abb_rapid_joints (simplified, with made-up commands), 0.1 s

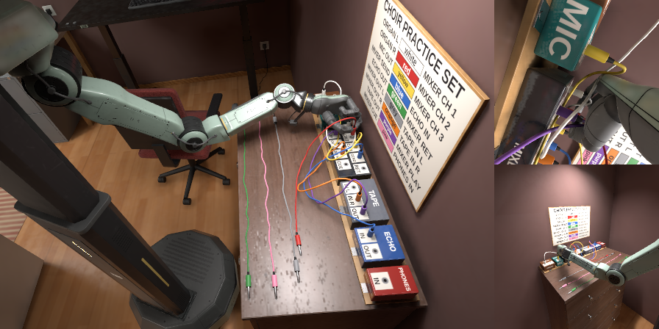R joints 49 34 68 -61 -45 -20, 442 -705 95, -57 -78 -24, 80 -59 2, 0, tips 22 44 129, 25 69 131, 8 54 76, -13 51 67. Torso joints 682. Base. Camera -319 -712 797, 57 32 -76, 36 -92 -12
MoveAbsJ [49.4,34.3,67.8,-61.4,-44.9,-19.8], v10, fine, tool0;
g_MoveTo 0.0;
Set_thumb [21.8,44.2,128.5];
Set_index [25.0,68.8,131.0];
Set_middle [8.2,54.2,75.7];
Set_ring [-13.4,51.4,67.4];
Set_torso [682.0];
Set_base [0.0,0.0,0.0];

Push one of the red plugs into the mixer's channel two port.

MoveAbsJ [49.2,34.3,65.9,-63.3,-44.2,-17.6], v80, fine, tool0;
Set_thumb [25.3,63.6,116.5];
Set_index [29.1,49.6,118.4];
Set_middle [8.0,53.3,76.3];
Set_ring [-13.3,50.6,68.0];
